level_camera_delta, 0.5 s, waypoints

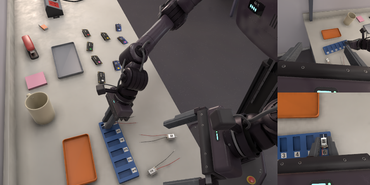R -117 709 470, -48 86 -19, -37 0 93, 19. L 58 425 212, -75 65 13, 6 -12 99, 110. Camera 736, -1 76 65, 100 1 0

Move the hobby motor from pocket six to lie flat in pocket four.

R501489497500498500492 L500500501500500500500
